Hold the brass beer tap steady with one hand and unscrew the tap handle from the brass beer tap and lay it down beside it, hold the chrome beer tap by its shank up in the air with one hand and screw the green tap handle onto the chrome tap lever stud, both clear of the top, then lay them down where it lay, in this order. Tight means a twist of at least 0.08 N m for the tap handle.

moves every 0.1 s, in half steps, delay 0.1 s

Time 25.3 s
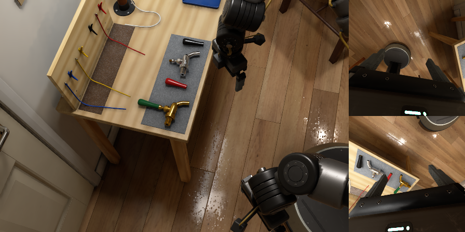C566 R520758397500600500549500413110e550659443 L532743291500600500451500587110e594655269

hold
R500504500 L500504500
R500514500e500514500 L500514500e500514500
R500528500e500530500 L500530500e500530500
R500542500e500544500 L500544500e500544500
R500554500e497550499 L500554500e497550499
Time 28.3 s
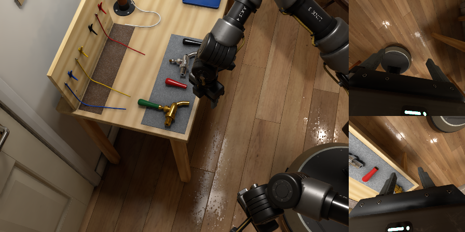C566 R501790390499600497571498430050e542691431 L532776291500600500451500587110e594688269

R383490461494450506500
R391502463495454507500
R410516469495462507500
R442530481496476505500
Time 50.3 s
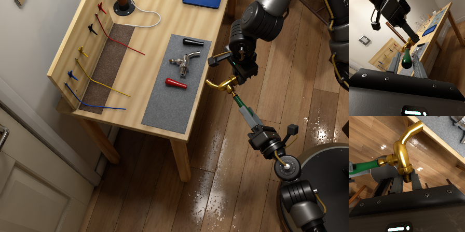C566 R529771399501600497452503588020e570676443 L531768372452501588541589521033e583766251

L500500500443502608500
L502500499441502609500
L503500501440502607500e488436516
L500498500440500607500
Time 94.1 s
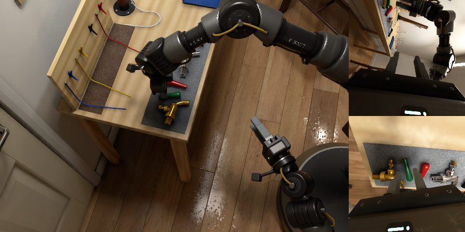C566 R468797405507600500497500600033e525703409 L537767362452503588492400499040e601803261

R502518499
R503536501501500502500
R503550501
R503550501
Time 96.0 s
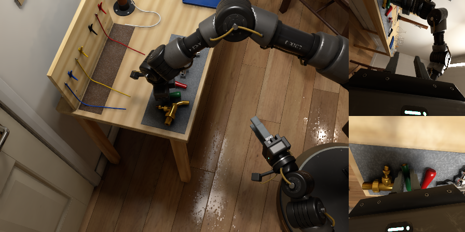C566 R468808405507600500497500600017e523708411 L537767362452503588492400499040e601803261

R507444496500502500500
R519428490500508500500e523456513
R545430478500524500500
R570442469501536502500
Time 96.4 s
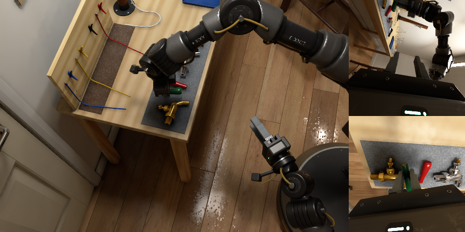C566 R470797404506600500500500600017e526702412 L537767361452503588492400499040e601803261

R588452461503546501500
R594456459503548501500
R597458457502550499500
R597458457500550500500
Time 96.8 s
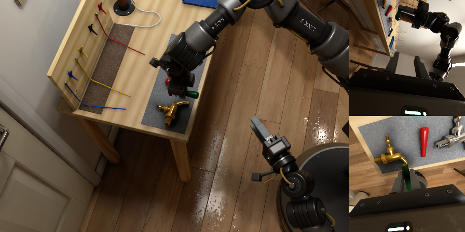C566 R487788396504600500530499595017e535693422 L537767362452503588492400499040e601803261

R595458458500550500500
R597458457500550500500
R596458455500550500500
R596458455500552500500
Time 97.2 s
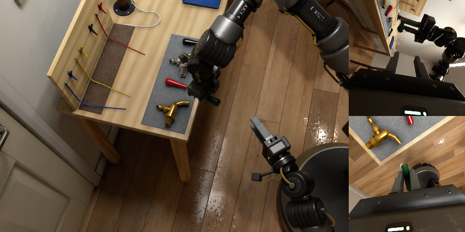C566 R505780388503600499560499580017e543689431 L537767362452503588492400499040e601803261

R596458455500552500500
R594460459500548500500
R577468465500538500500
R555478475499528498500
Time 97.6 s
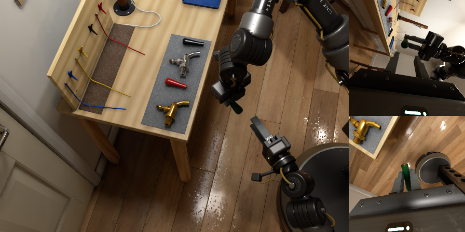C566 R523772380500600498582501557017e550684434 L537767362452503588492400499040e601803261

R531488486499516498500
hold
hold
hold
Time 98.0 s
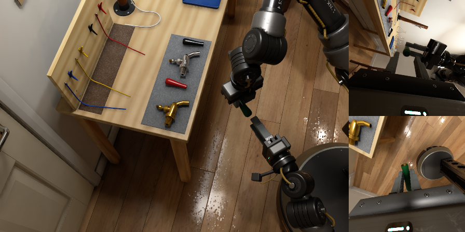C566 R528769378501600498588500548017e553681434 L537767362452503588492400499040e601803261

R504500491499500498500
R508498482
R515498469497500499500
R519498460496500497500
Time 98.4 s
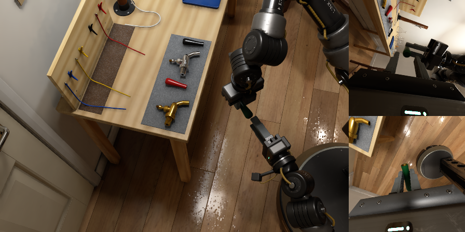C566 R529769376501600498588500548017e552681433 L537767362452503588492400499040e601803261

R522498456
R521498459
R519498467
R514498476
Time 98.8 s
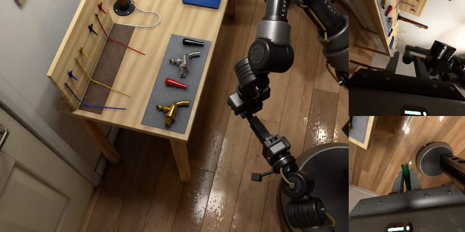C566 R533769368502600496588500548017e551678428 L537767362452503588492400499040e601803261

R507498487
hold
hold
L500500500500500500460
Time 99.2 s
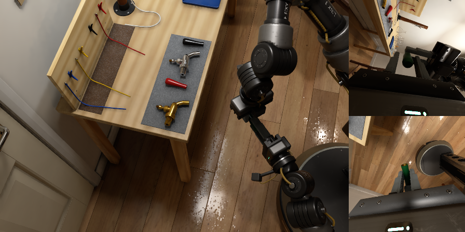C566 R535769365503600496588500548017e551677425 L537767362452503588492400499040e601803261

hold
hold
hold
hold
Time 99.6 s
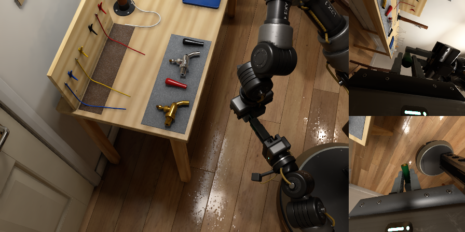C566 R535769365502600496588500548017e551677425 L537767362452503588492400499024e601803261

hold
R502500499500500500523
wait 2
L500498500
hold
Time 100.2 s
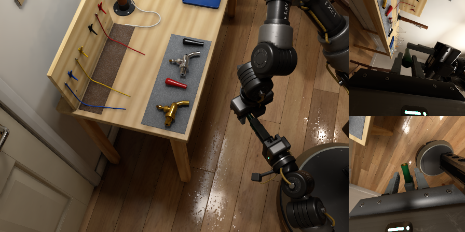C566 R535769365502600496588500548040e551677425 L537767362452503588492400499023e601803261

hold
R496500509500500500504
R489500522
R477500542
R464502560
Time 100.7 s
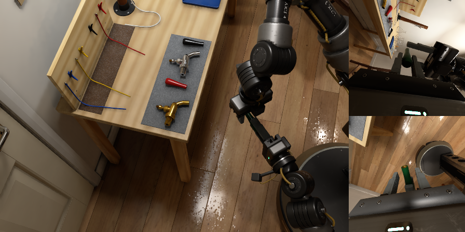C566 R534769367503600496588500548044e551678427 L537767361452503588492400499023e601803261

R452510576500506500500e506540558
R443520581501516502500e502548558
R435532583501524502500e497552554
R431536583498530501500e497548545
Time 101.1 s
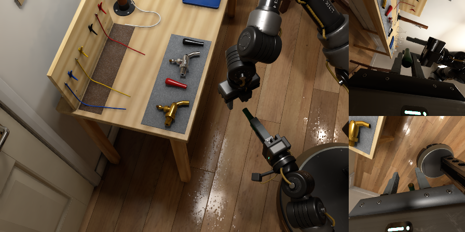C566 R525771380502600495590500545044e552685437 L537767362452503588492400499023e601803261

R427540583498532501500e494548540
R427540583499532503500e494544531
R428542582501532502500e496526518
R427542583501534502500e494520510
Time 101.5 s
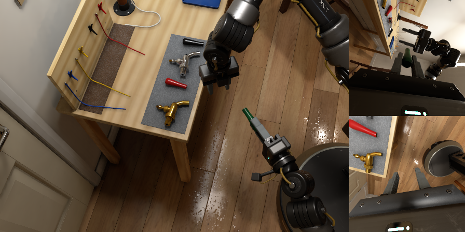C566 R512778396501600493597500526044e551694445 L537767362452503588492400499023e601803261

R427540583500534500500
R427540583498534501500
R427540583498532501500
R427542583498532501500
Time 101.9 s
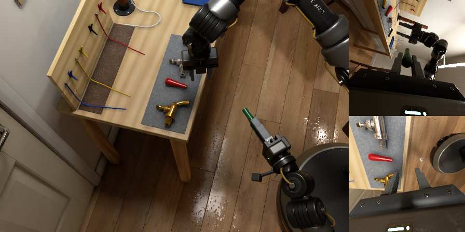C566 R498786412500600492600500504044e549699447 L537767362452503588492400499023e601803261

R435538574500530500500
R449528557501524502500
R467516536501516502500
R484506517
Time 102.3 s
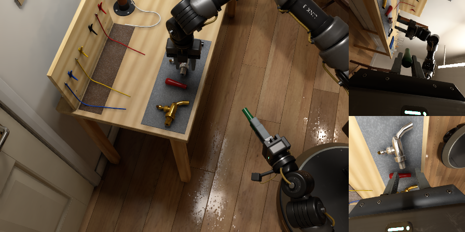C566 R485794426499600491599499485044e544705446 L537767362452503588492400499023e601803261

hold
hold
hold
R499516498500500500496
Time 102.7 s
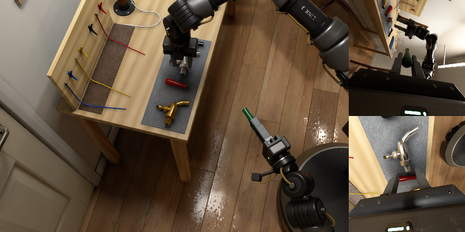C566 R483795429499600491598500481044e544706445 L537767362452503588492400499023e601803261

R499532498
R499552498
R499560498499500503500
R500552500
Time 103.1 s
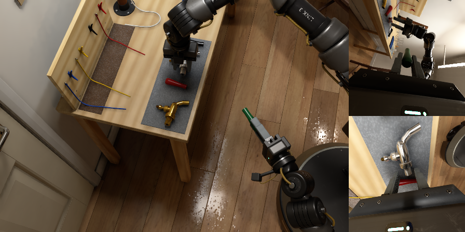C566 R483802428499600492598500481040e542708445 L537767362452503588492400499023e601803261

R500532500
R499512498
hold
hold
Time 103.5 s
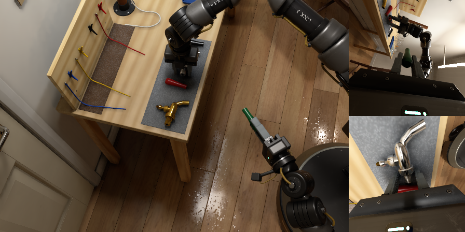C566 R483808428498600491598501481040e541712446 L537767362452503588492400499023e601803261

R500500500500500500460
hold
hold
hold
hold
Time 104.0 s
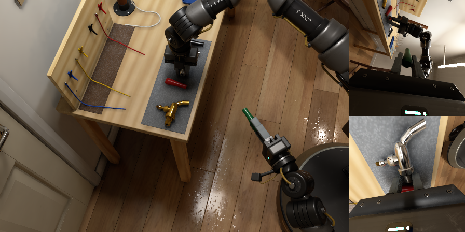C566 R483808428498600491598501481021e541712446 L537767362452503588492400499023e601803261

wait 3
R502494499
R502486499
R500470500
R500452500
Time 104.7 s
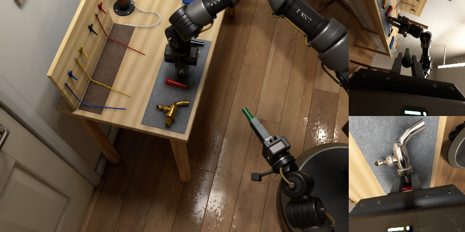C566 R483807428498600491598501481020e541712446 L537767362452503588492400499023e601803261

R504438495502494499500
R511434494502486499500
R518442488503474501500
R527454483502464504500
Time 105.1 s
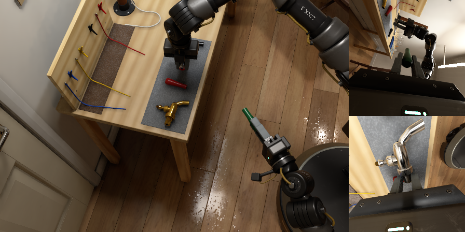C566 R484795427498600491599501487020e543707446 L537767362452503588492400499023e601803261

R534468479502454504500
R538474477502448504500
R540480476501446502500
R540480474501444502500
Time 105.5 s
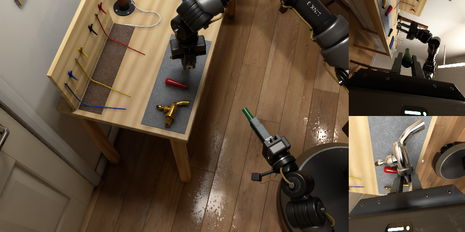C566 R490789423498600492598503518020e548701447 L537767362452503588492400499023e601803261

R540480474501444502500
R540478474502446504500
R541478475502446504500
R541478475502444504500
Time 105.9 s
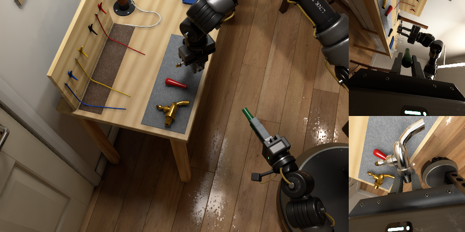C566 R498786418500600492585505553020e552697449 L537767362452503588492400499023e601803261

R539478475501444502500
R539478475501446502500
R540478474501446502500
R541480475500446504500
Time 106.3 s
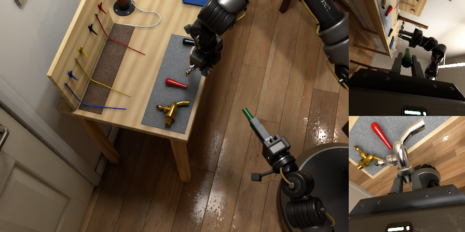C566 R506782414501600493559505581020e556693449 L537767362452503588492400499023e601803261

R541480475500444504500
R540478476499444503500
R539478475501444502500
R539480475501446502500
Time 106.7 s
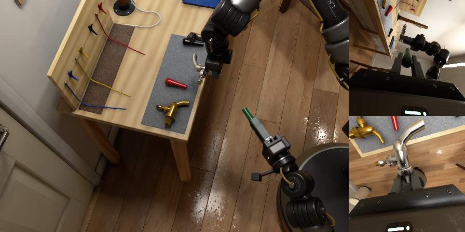C566 R514778409502600493525506597020e560689449 L537767362452503588492400499023e601803261

R539480475499446503500
R540478476499446503500
R540478476499446503500 L500500504
R540478474499446503500 L497500511501498502500
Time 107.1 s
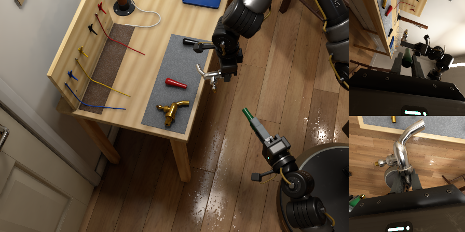C566 R521775404502600494488506599020e564685448 L537767362452503588492400499023e601803261

R537480476498448501500 L493500520504498503500
R532484478498456501500 L490500524504498503500
R522488486498468501500 L492500523504498503500
R515490490498480501500 L495500516
